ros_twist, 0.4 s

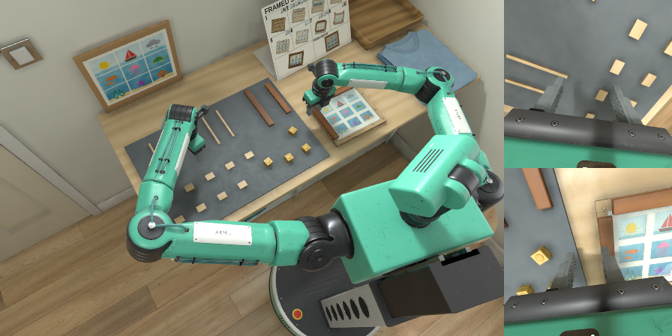R 584 -4 81, 0 0 -100, 23 -97 0, 38. L 511 483 129, 0 -1 -100, -89 -45 1, 70. Base. Camera -68 481 1188, 39 -15 -91, -29 -96 3

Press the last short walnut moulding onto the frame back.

right_twist: {linear: {x: 0.174, y: 0.142, z: -0.009}, angular: {x: 0.00, y: 0.01, z: 0.05}}
right_gripper: {position: 0.038}
left_twist: {linear: {x: 0.000, y: 0.000, z: 0.000}, angular: {x: 0.00, y: 0.00, z: 0.00}}
left_gripper: {position: 0.070}
cmd_vel: {linear: {x: 0.000, y: 0.000}, angular: {z: 0.000}}
